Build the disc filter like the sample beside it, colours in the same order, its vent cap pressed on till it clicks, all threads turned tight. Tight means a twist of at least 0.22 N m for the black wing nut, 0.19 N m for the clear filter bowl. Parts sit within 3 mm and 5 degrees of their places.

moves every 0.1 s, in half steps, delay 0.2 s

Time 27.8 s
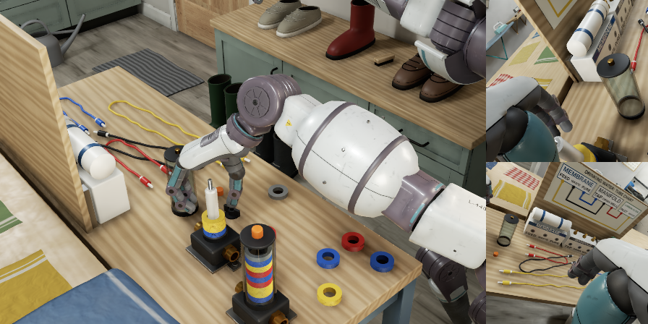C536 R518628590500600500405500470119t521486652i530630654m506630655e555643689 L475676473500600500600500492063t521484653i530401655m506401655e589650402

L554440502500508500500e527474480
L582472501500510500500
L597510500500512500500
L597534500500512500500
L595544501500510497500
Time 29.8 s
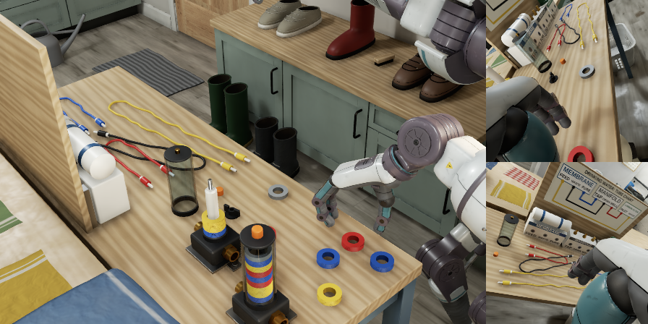C536 R518628590500600500405500470119t521486652i530630654m506630655e555643689 L544699474500600500592500460071t521488653i530397655m506396654e640666377

L498518501t500495500i499503500m500503500
L497538500t500492500i499507500m500507500
L499546498t500489500i500510500m500510500
L499542498t500489500i500511500m500511500
L500528500t500490500i500511500m500511500
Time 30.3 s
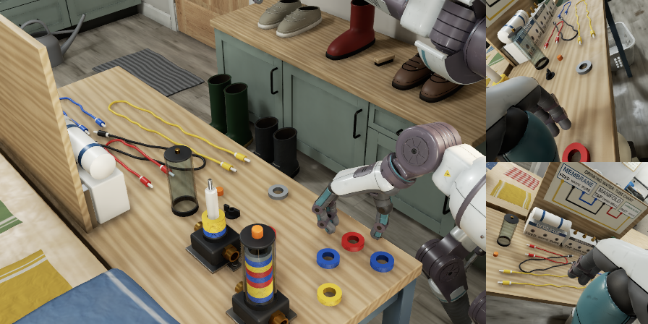C536 R518628590500600500405500470119t521486652i530630654m506630655e555643689 L543705474500600500592500460058t521481653i530403655m506402655e641670377

L500516500t500491500i500511500m500511500
Lt500491500i500506500m500510500
Lt500492500i500507500m500505500
L500504500t500499499i500503499m500500499
Lt500496499i500505499m500501499
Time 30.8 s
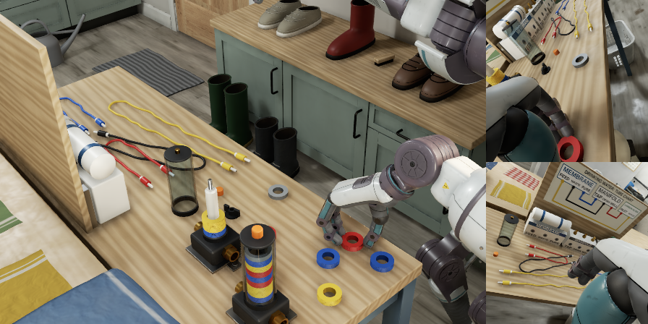C536 R518628590500600500405500470119t521486652i530630654m506630655e555643689 L543709474500600500592500460036t521471654i530415655m506415655e642672377

Lt501492498i500507498m500502499
Lt501491498m500503499
L500500500t501489498i500508498m500504499
L499482498
L493458501t501491499i500507499e487474500
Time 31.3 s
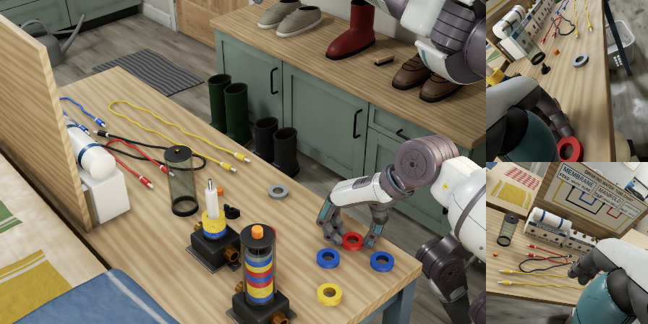C536 R518628590500600500405500470119t521486652i530630654m506630655e555643689 L543709474500600500592500460035t521471653i530416655m506416654e642672377

L472436500t501493499i500505499m500503500e467464504
L449424501
L430424501
L421430499i499505499
L417434497
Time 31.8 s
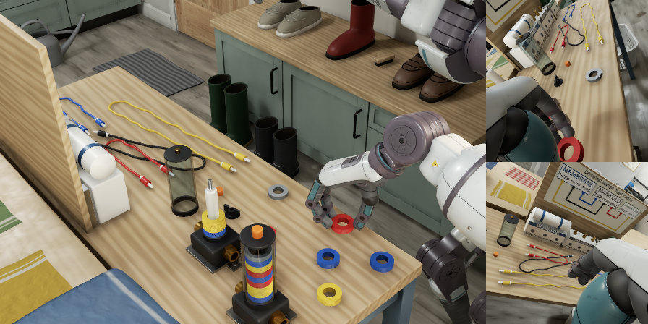C536 R518628590500600500405500470119t521486652i530630654m506630655e555643689 L531691474500600500592500460035t521472653i530416655m505416655e631664379

L415436498t501491499i499506499e430466525
L413438500t501490498e429466528
L413440500t501489498i500507498m501503498e432468531
L413442500e436468533
L412442498
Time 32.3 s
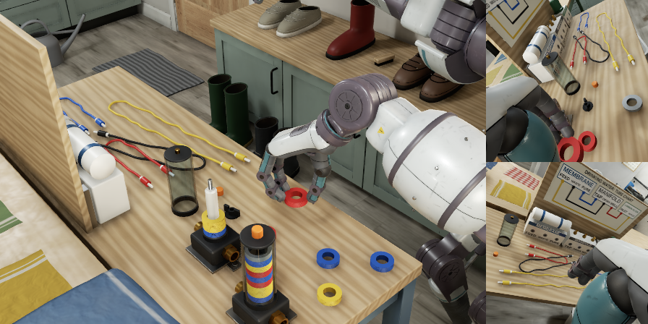C536 R518628590500600500405500470119t521486652i530630654m506630655e555643689 L508674474500600500592500460035t521472653i530416655m506416655e612656386

L412444498t501490498m500503499
L412444498
L412444498
L416446500
L432458500e454470539
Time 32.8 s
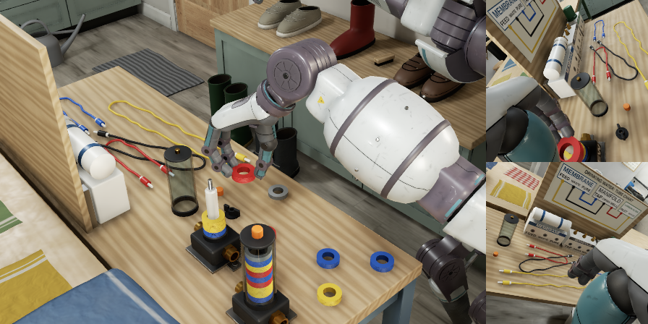C536 R518628590500600500405500470119t521486652i530630654m506630655e555643689 L484659473501600500592499460035t521472653i530417655m506416654e594648398

L452472499e472472526
L476488499e489486512
L493492498t501491499i500506499e495498504
Lt501492499i500505499m500502500e502502499
L500502500
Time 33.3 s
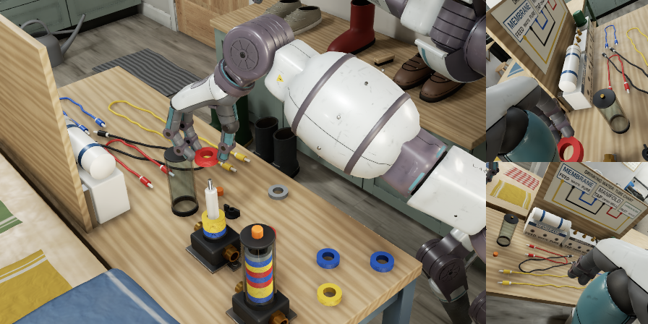C536 R518628590500600500405500470119t521486652i530630654m506630655e556643689 L476654473500600500592500460035t521472653i530417655m506416654e587643404

hold
hold
hold
L500518497
L502540496
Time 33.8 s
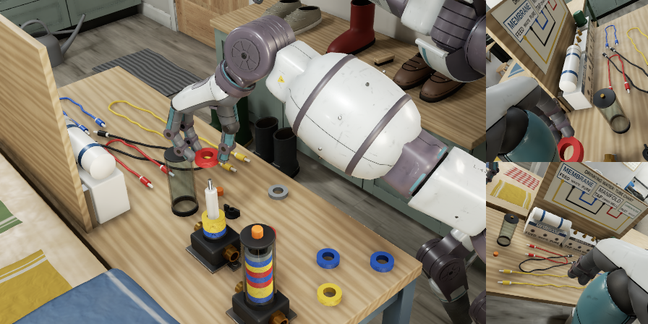C536 R518628590500600500405500470119t521486652i530630654m506630655e556642689 L476654474500600500592500460035t521472654i530416655m506416655e587643404

L500560494
L500566497
L499556498
L500540500e508518494
L501532502e506510495
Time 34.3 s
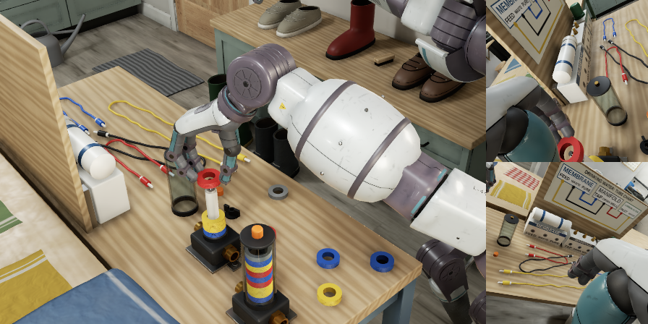C536 R518628590500600500405500470119t521486652i530630654m506630655e556642689 L476669472500600500592500460035t521472654i530416655m506416655e589651402

L501536502
L499552498
L499566498
L499562498
L500546500
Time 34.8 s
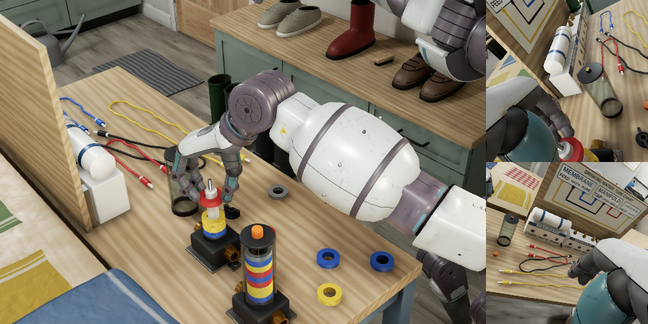C536 R518628590500600500405500470119t521486652i530630654m506630655e556642689 L476680473500600500592500460035t522472654i530416655m506416655e591657401

L500522500
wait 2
Lt500491498i499506499m500503499
Lt500493498i499505499m500502499
L500500500t500498500i500502500m500501500
L499498498t500501500i501500500m500499500
Li501499500
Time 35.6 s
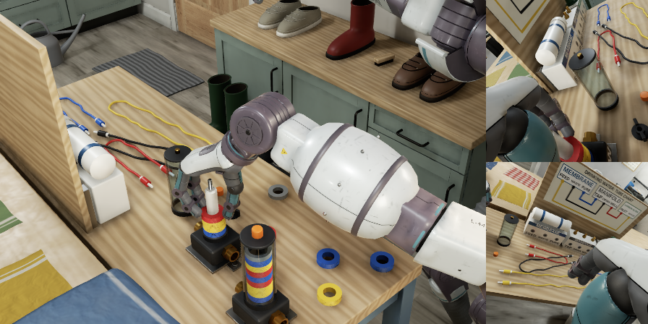C536 R518628590500600500405500470119t521486652i530630654m506630655e556642689 L476686473499600500592500460035t522472653i530416655m506416654e591661400

L500498500t500501500i500499500m500499500
L500492500i500498500m500498500
L500484500t500503500i500496500m500496500e497482500
L500470500t500506500i500492500m500492500
L500452500500502500500t500508500i499490500m500490500
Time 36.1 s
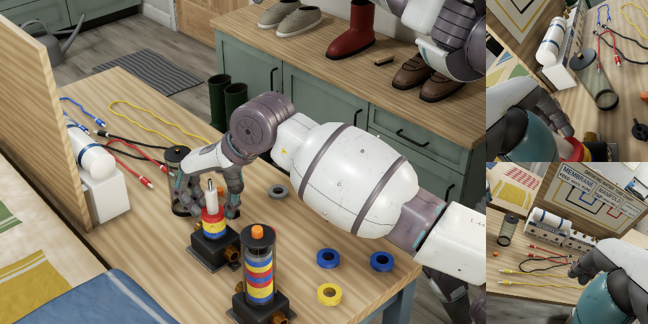C536 R518628590500600500405500470119t521486652i530630654m506630655e556642689 L476685473500600500592500460040t522474654i530414655m506414655e591659400

L501428502500504500500t500509500i499489500m500489500
L503410500500504500500t500510500i500489500m500489500
L512402498500504500500t500507500m500492500e492448506
L526408497500504500500t500503500e507450496
L558446491500506500500e530474477
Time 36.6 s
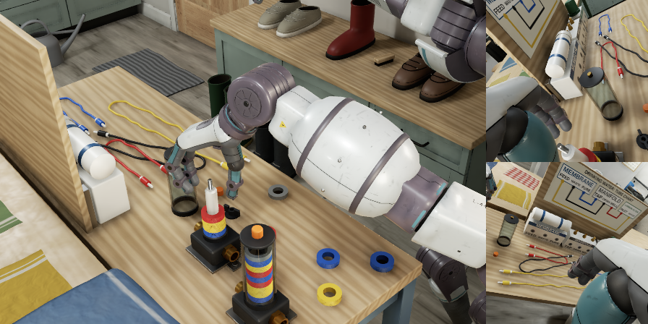C536 R518628590500600500405500470119t521486652i530630654m506630655e556643689 L477665472499600500591501458069t522487654i530398655m506398655e589649401

L584488485500506500500e552506459
L593528480500506497500e565528450
L590548482500506497500e569534452
L588556483502506499500e578532453
L589558485502506499500
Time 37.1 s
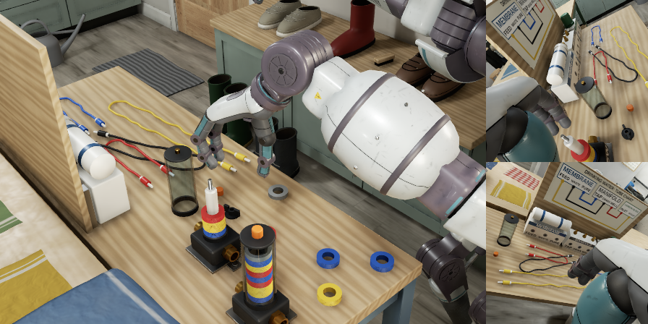C536 R518628590500600500405500470119t521486652i530630654m506630655e556643689 L497662469499600499588500453071t522488654i530397655m505396655e603650391

L589558485500506497500
L588560486500506497500
L582566486500506497500
L575574487502506499500
L561582488502506499500e571534479
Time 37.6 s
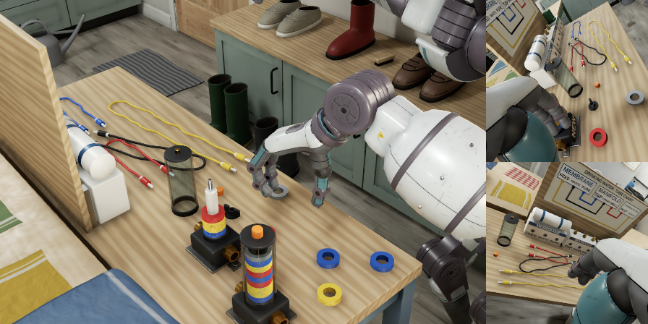C536 R518628590500600500405500470119t521486652i530630654m506630655e556642689 L520678465499600499586500448071t522488654i530397655m506396655e625660381

L543586492500504497500
L525574495500504497500
L510556497
L503530500
hold
